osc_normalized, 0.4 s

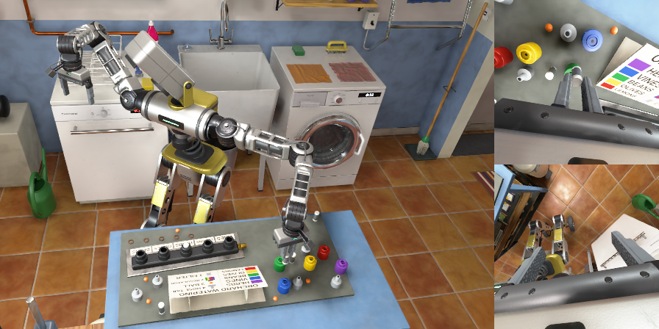R 251 -316 418, 0 0 -100, 0 -100 0, 110. L 320 607 139, 1 1 -100, 73 -68 0, 18. Base. Camera 1243 800 1316, -70 -29 -65, -44 90 8

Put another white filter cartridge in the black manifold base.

[0.000, 0.000, 0.000, 0.000, 0.000, 0.000, -1.00, 0.106, -0.515, 0.195, 0.000, 0.000, 0.000, 0.78, 0.000, 0.000, 0.000]
